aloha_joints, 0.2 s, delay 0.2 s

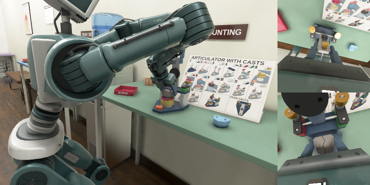R joints 118 26 -119 118 -117 51 -99, 488 -27 88, 59 26 -77, 41 -91 1, 62. L joints 119 -2 -103 45 -59 101 -109, 534 -4 241, -1 0 -100, 41 -91 0, 40. Torso joints 302. Base. Camera -4 -703 313, 41 87 -28, 91 -42 4
[2.072, -0.038, -1.796, 0.782, -1.037, 1.766, -1.900, 0.37, 2.066, 0.462, -2.070, 2.057, -2.044, 0.893, -1.730, 0.57, 0.302, 0.000, 0.000, 0.000]

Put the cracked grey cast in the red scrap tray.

[2.072, -0.038, -1.797, 0.784, -1.039, 1.764, -1.900, 0.35, 2.087, 0.476, -2.062, 2.069, -2.015, 0.893, -1.754, 0.53, 0.302, 0.000, 0.000, 0.000]
